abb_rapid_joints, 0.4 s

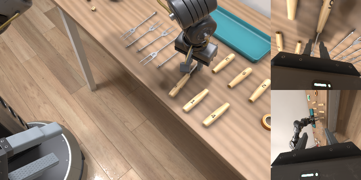R joints 87 -12 -47 73 -71 0 158, 474 262 296, -12 87 -47, 15 -45 -88, 59. L joints -24 115 -9 92 -61 10 -152, 346 717 31, -6 22 -97, -95 -30 0, 26. Torso joints 654. Camera 673 309 664, -47 27 -84, 56 82 -5
T_ROB_R: MoveAbsJ [86.5,-11.9,-46.6,73.3,-71.2,0.0,158.0], vmax, fine, tool0;
T_ROB_R: g_MoveTo 59.2;
T_ROB_L: MoveAbsJ [-23.5,115.1,-9.4,92.1,-60.6,10.1,-151.8], vmax, fine, tool0;
T_ROB_L: g_MoveTo 25.6;
Set_torso [654.4];

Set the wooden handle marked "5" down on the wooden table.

T_ROB_R: MoveAbsJ [86.6,-11.9,-46.6,73.2,-71.2,0.0,158.0], vmax, fine, tool0;
T_ROB_L: MoveAbsJ [-15.4,120.1,-10.3,93.4,-66.8,15.6,-152.6], vmax, fine, tool0;
T_ROB_L: g_MoveTo 59.6;
